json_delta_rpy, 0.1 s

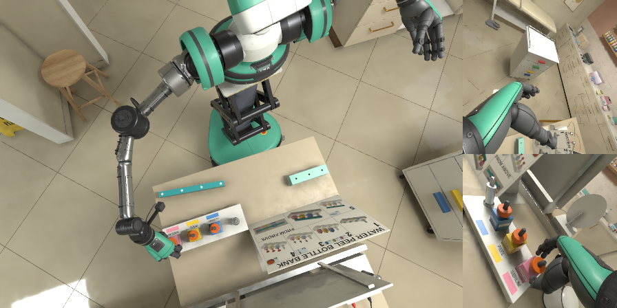R 502 -579 122, 0 0 -100, 94 35 0, 46, tips 15 17 124, 24 77 125, 7 77 125, -10 40 65, -22 40 59. L 384 315 545, 86 -39 -34, -22 -87 44, 96, tips 15 12 123, 21 -106 124, 4 -106 125, -13 -107 122, -28 -104 102. Base. Camera 543 -348 1110, -24 12 -96, 45 89 0

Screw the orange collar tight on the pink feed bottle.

{"right": {"position": {"x": 0.5, "y": 0.4, "z": 0.4}, "rotation": {"roll": 0.1, "pitch": 0.0, "yaw": 5.7}, "grip": 0.48}}
